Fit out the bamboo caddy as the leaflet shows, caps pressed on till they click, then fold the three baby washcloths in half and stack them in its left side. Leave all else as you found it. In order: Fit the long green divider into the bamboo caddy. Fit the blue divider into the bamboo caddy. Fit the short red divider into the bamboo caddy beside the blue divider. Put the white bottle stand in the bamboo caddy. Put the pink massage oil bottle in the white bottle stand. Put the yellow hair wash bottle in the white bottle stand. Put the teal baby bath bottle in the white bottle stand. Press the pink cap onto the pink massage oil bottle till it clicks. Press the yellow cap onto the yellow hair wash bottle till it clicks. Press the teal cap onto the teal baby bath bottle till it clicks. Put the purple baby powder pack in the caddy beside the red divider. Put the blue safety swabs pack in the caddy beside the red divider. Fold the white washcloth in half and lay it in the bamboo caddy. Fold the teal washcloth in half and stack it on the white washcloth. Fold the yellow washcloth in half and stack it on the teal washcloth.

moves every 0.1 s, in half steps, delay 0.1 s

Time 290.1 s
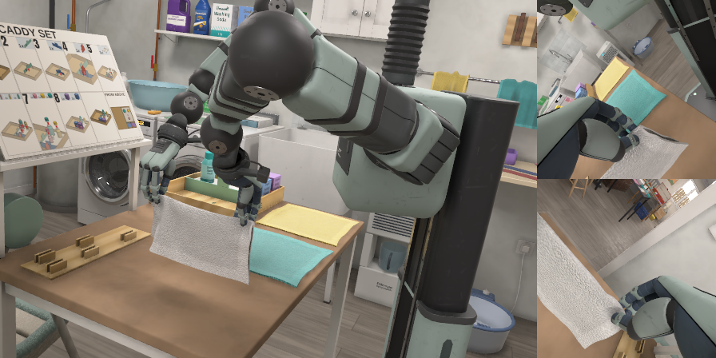C515 R450579480500600500459500409000t515536603i520549606m504547605r491536547e498477523 L495578460501600500458500409000t512463602i519451605m503451604r490456603e500502378

hold
hold
hold
hold
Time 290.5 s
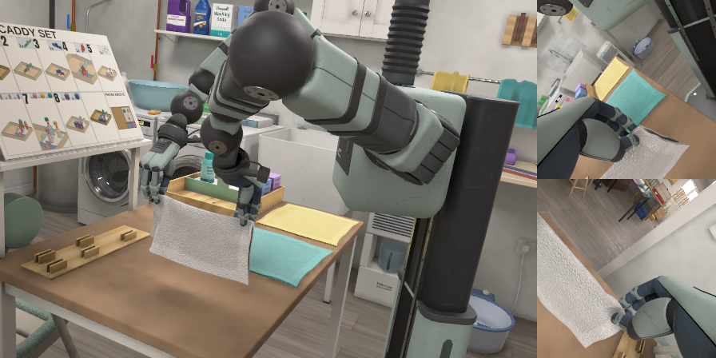C515 R450579480500600500459500409000t515536603i520549606m504547605r491536547e498477523 L495578460501600500458500409000t512463602i519451605m503451604r490456603e500502378

hold
hold
hold
hold
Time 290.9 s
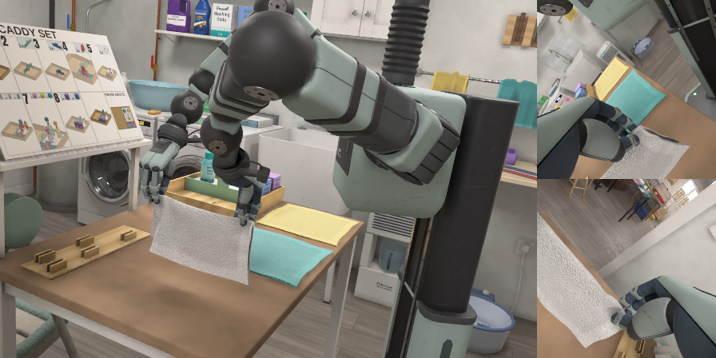C515 R450579480500600500459500409000t515536603i520549606m504547605r491536547e498477523 L495578460501600500458500409000t512463602i519451605m503451604r490456603e500502378

hold
hold
B501496497
B504485489
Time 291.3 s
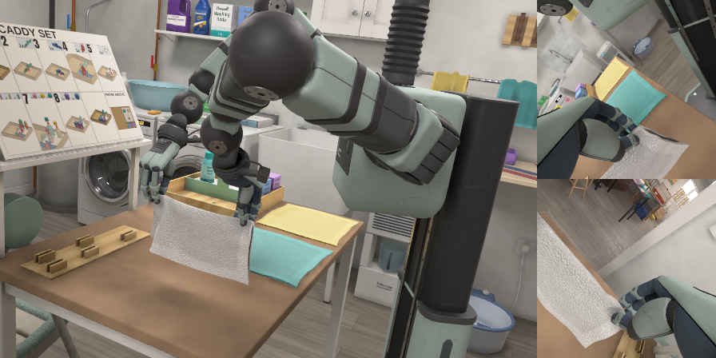C515 R450579480500600500459500409000t515536603i520549606m504547605r491536547e498477523 L495578460501600500458500409000t512463602i519451605m503451604r490456603e500502378

B507472478
B509459467
L499500513497500501500 B511449460
B512443456
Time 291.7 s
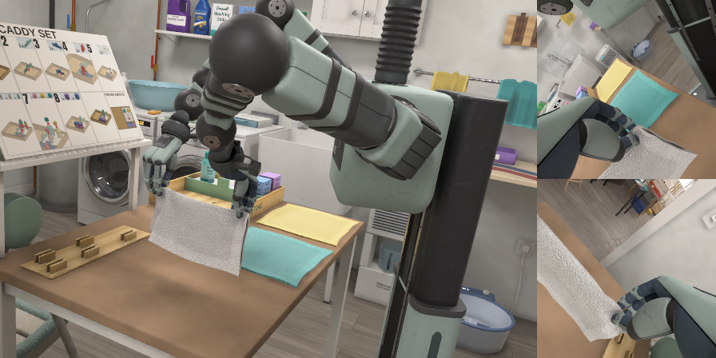C515 R448579498500600500453500412000t515536603i520549606m504547605r491536547e499477539 L492578475501600501453501412000t512463602i519451605m503451604r490456603e491502395

B512441454
B512444456
B511451461
L503498495 B508460468
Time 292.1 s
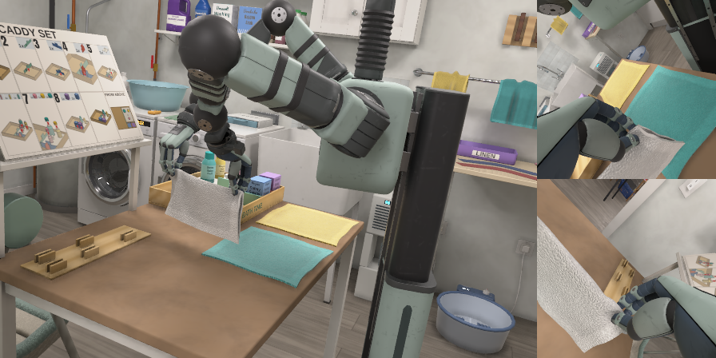C515 R447579541500600499442499419000t515536603i520549606m504548605r491536547e503477572 L488578512500600499441500419000t512463602i519451605m503452604r490456603e476502430

R502498492500500500500 B506472478
B503487489
hold
hold
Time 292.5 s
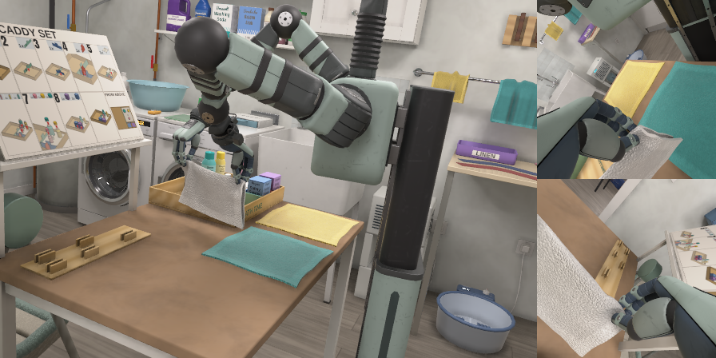C515 R450579563500600499436499423000t515536603i520549605m504548605r491536547e507477590 L488578532500600499436499423000t512463602i519451605m503452604r490456603e471502450

hold
hold
hold
hold
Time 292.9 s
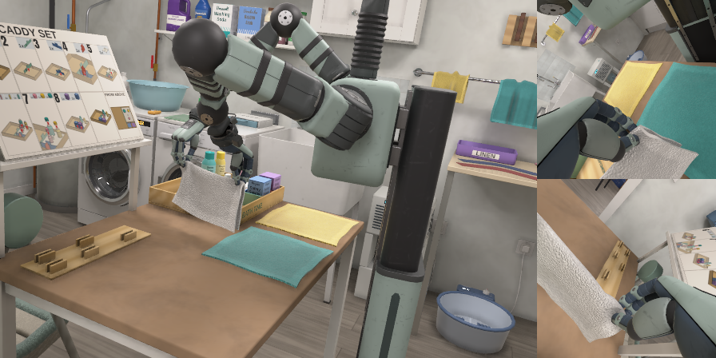C515 R449578560500600500436500423000t515536603i520549605m504548605r491536547e507477590 L488578529500600500436500423000t512463602i519451605m503452604r490456603e471502450

hold
hold
hold
hold
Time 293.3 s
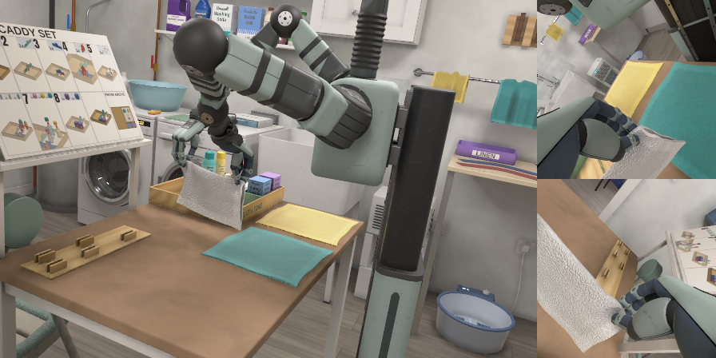C515 R449579561500600499436499423000t515536603i520549605m504548605r491536547e507477590 L488578530500600500436500423000t512463602i519451605m503452604r490456603e471502450

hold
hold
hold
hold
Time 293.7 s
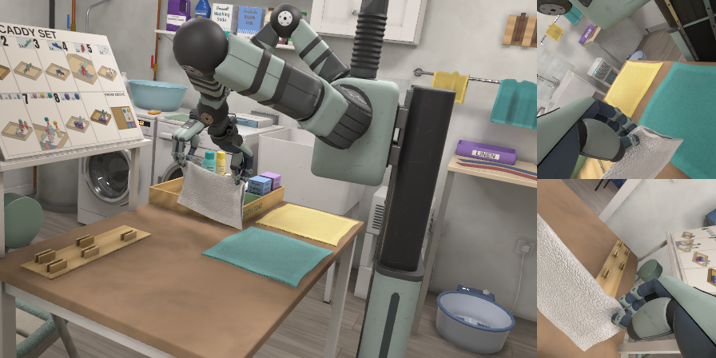C515 R449579561500600499436499423000t515536603i520549605m504548605r491536547e507477590 L488578530500600500436500423000t512463602i519451605m503452604r490456603e471502450

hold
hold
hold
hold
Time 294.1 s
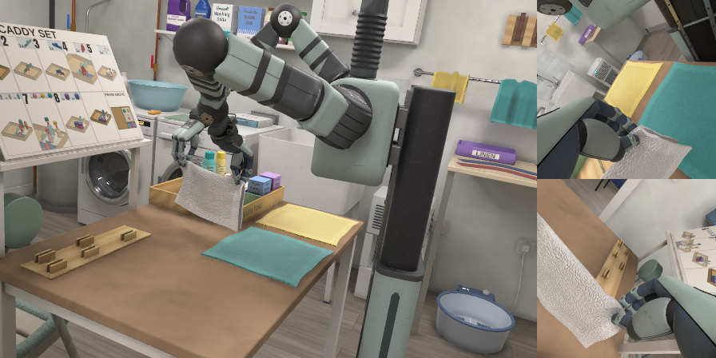C515 R449579561500600499436499423000t515536603i520549605m504548605r491536547e507477590 L488578530500600500436500423000t512463602i519451605m503452604r490456603e471502450

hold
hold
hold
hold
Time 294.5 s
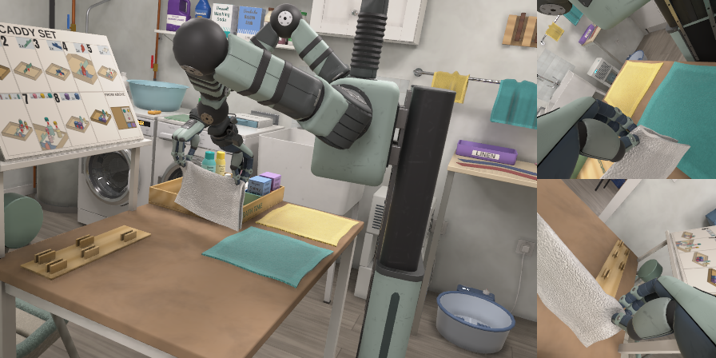C515 R449579561500600499436499423000t515536603i520549605m504548605r491536547e507477590 L488578530500600500436500423000t512463602i519451605m503452604r490456603e471502450

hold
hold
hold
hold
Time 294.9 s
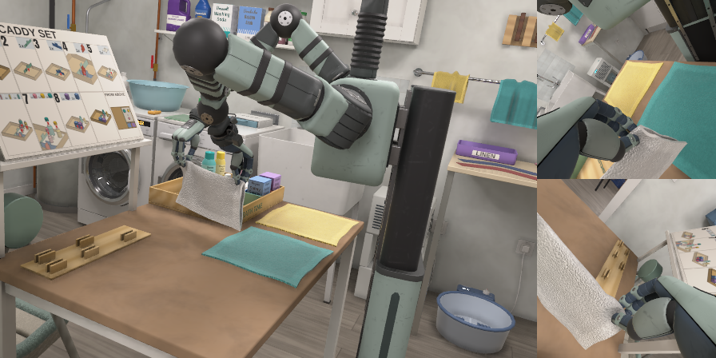C515 R449579561500600499436499423000t515536603i520549605m504548605r491536547e507477590 L488578530500600500436500423000t512463602i519451605m503452604r490456603e471502450

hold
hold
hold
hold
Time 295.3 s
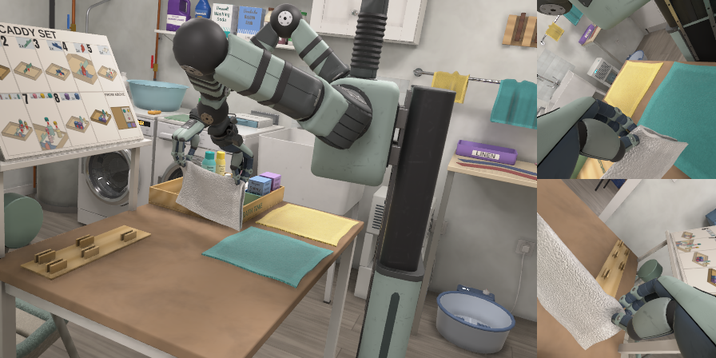C515 R449579561500600499436499423000t515536603i520549605m504548605r491536547e507477590 L488578530500600500436500423000t512463602i519451605m503452604r490456603e471502450

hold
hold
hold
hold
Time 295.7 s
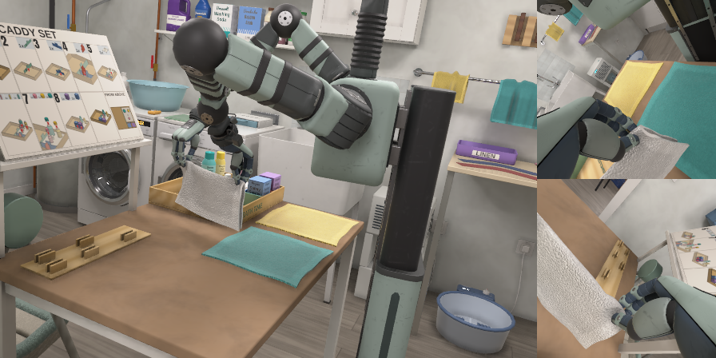C515 R449579561500600499436499423000t515536603i520549605m504548605r491536547e507477590 L488578530500600500436500423000t512463602i519451605m503452604r490456603e471502450

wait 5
R501498505 L502498508
R500496512500498500500 L502496515500498500500
R499494521 L503494523
R499494525500496500500 L503494527500496500500
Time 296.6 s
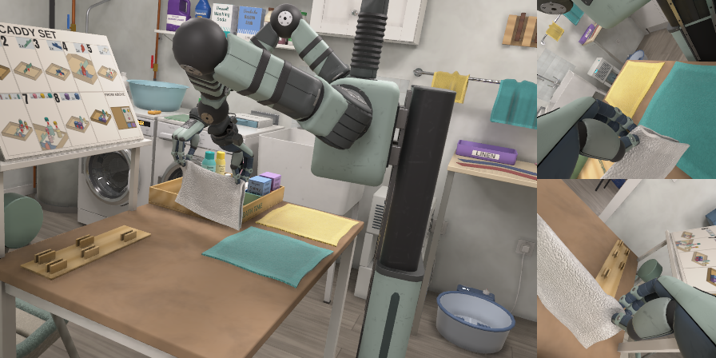C515 R449578562500600500437500423000t515536603i520549605m504548605r491536547e507477590 L488578531500600500436500423000t512463602i519451605m503452604r490456603e470502451

R498492527 L502494532500496500500
R497492528500496500500 L503492534500496500500
R497490528500496500500 L502492536500496500500
R499492530500496500500 L502492536500496500500
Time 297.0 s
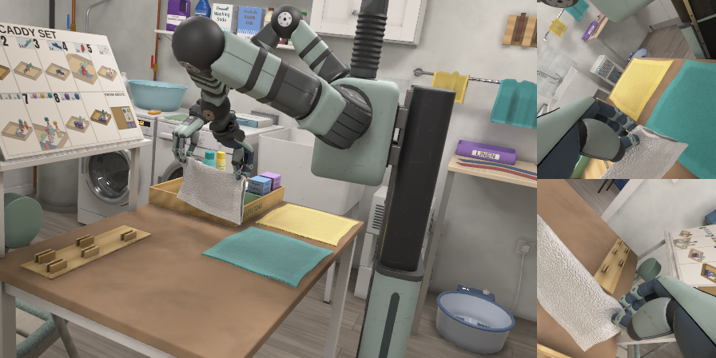C515 R448577568500600500439500421000t515536603i520549605m504548605r491536547e508478594 L488577538501600500438500421000t512463602i519451605m503452604r490456603e469501457

R498492531500494500500 L502492536500494500500
R498494531 L503494534
R497494528500496500500 L502494536501496503500
R499494530500496500500 L504494537501494503500
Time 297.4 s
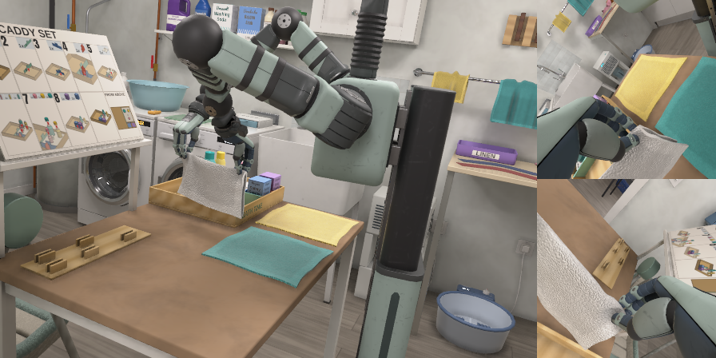C515 R447576575500600499441499419000t515536603i520549605m504548605r491536547e508478598 L488575546501600499441500419000t512463602i519451605m503452604r490456603e467500464

R500494532500496500500 L503496539500494500500
R500496532500494500500 L504498540500496500500
R498500534500494500500 L503498539500496500500e495510536
R500500532500496500500 L503500539500496500500
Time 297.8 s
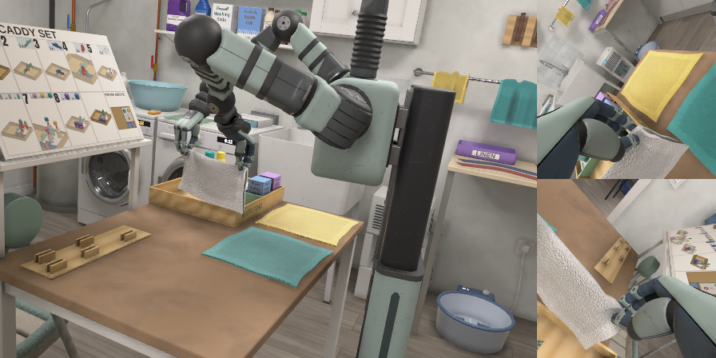C515 R446575582500600499445499417000t515536603i520549605m504548605r491536547e509480602 L488575555500600499444500417000t512463602i519451605m503452604r490456603e467499472

R498498531500496500500 L504500540502494501500
R500498532500496500500 L504498540502494501500
R502498532500494500500 L503498539
R501498531 L503498539500496500500
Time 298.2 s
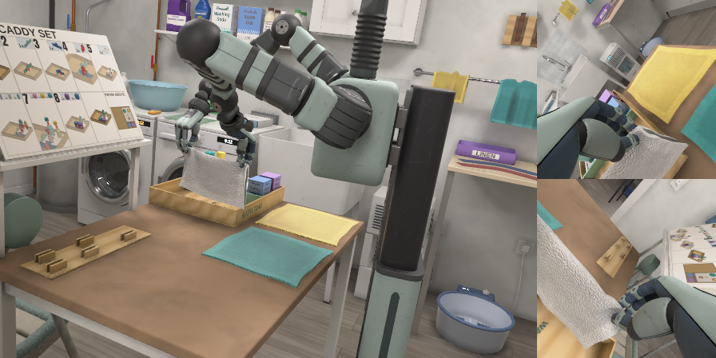C515 R446575589500600499447499415000t515536603i520549605m504548605r491536547e509482606 L488575564500600499448500415000t512463602i519451605m503452604r490456603e466500480

R498498531502496501500 L504498540500494500500
R500498532502494501500 L505500538
R501498531500494500500 L504500537502496501500
R499498530500496500500 L503498539502494501500
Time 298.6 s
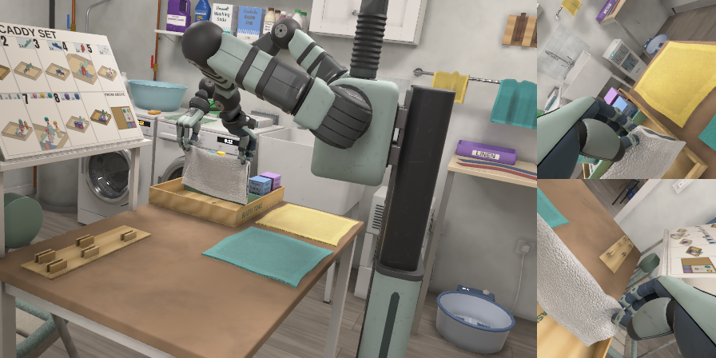C515 R445575597500600500451500413000t515536603i520549605m504548605r491536547e509485610 L488575573501600499450500413000t512463602i519451605m503452604r490456603e467501488

R498498531500496500500 L503498539500494500500
R501498531500496500500 L504500537500494500500
R501498531500496500500 L504500537
R501498531500494500500 L504498537502496501500e507512535
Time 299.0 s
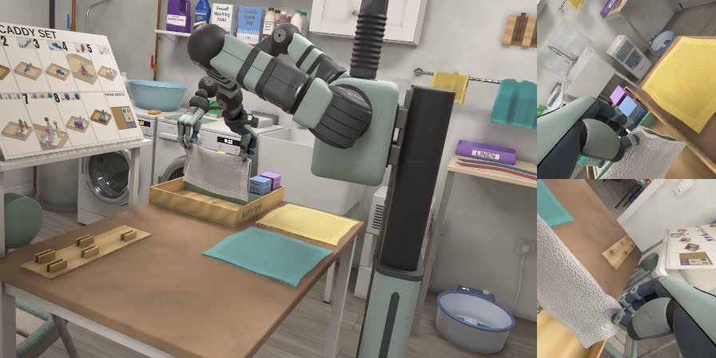C515 R445575604500600499454499411000t515536603i520549605m504548605r491536547e509488615 L489575582501600499454500411000t512463602i519452605m503452604r490456603e469501496

R501498531500494500500 L504498537502494501500e507514535
R499498530500496500500 L503498539500494500500t506470481
R499500530500496500500 L502500536500494500500
R500502528500494500500 L503504534m501510495
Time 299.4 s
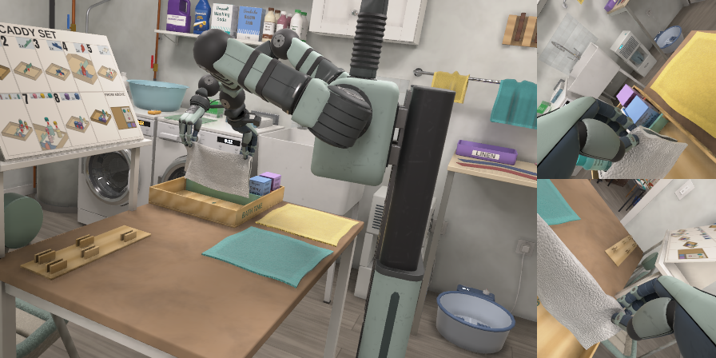C515 R444575611500600499457499410000t515536603i520549605m504548605r491536547e509492619 L489575590501600499457500410000t512463602i519452605m503452604r490456603e471503504

R501504522 L504504528502496501500i498521490
R502506515 L505506519
R506508510 L506508510
R507510509 L505510508
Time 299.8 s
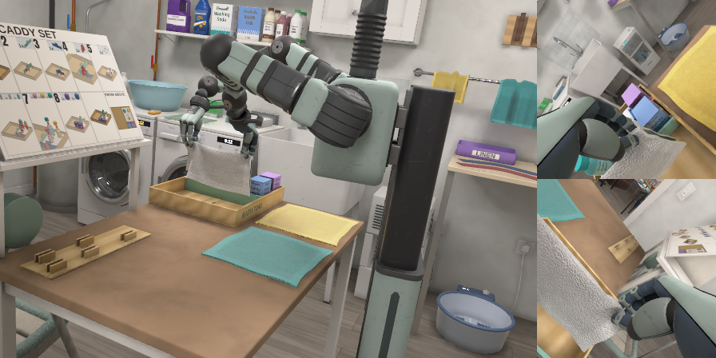C515 R444576617500600499460499409000t515536603i520549605m504548605r491536547e509496622 L489576597501600500460500409000t511463602i517452605m502452604r490456603e473505510

R506510506 L506510506
R505510503 L506510506
R505508503 L504510505
R503506502 L503506502
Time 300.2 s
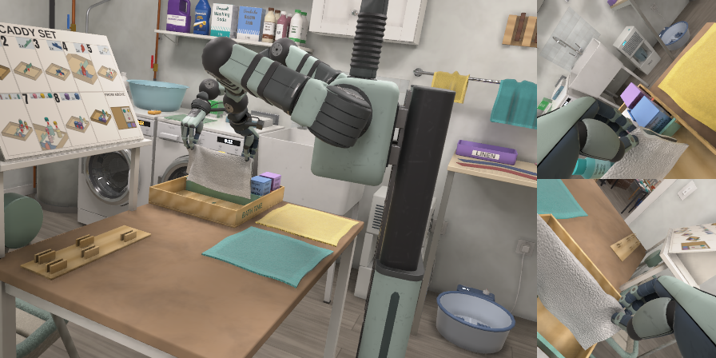C515 R445579619500600499459499409000t515536603i520549606m504548605r491536547e509498623 L490579599500600500460500409000t511463602i517452605m502452604r490456603e474506512

R503502499
L502500497
hold
hold
